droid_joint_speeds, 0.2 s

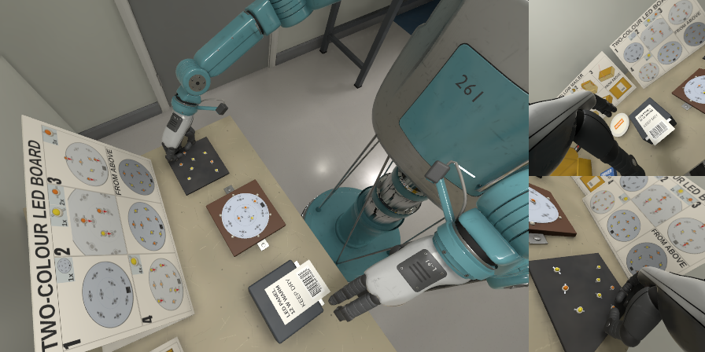R joints 35 47 -46 59 79 -33 -29, 520 -406 808, 0 0 -100, 94 35 0, 5, tips 17 33 107, 18 61 108, 6 44 74. L joints 20 -4 -28 133 -14 -115 19, 397 100 1046, 0 0 -100, -100 0 0, 96, tips 15 12 123, 21 -106 124, 4 -106 125. Torso joints 400. Base. Camera 570 44 1484, -27 -36 -89, -85 53 4

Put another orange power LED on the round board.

[-0.01, -0.06, 0.01, -0.11, 0.05, 0.03, -0.12, 0.95, 0.000, 0.000, 0.000, 0.000, 0.000, 0.000, 0.000, 0.000, 0.000, 0.00, 0.00, 0.00, 0.00, 0.00, 0.00, 0.00, 0.00, 0.000, 0.000, 0.000, 0.000, 0.000, 0.000, 0.000, 0.000, 0.000, 0.000, 0.000, 0.000, 0.00]
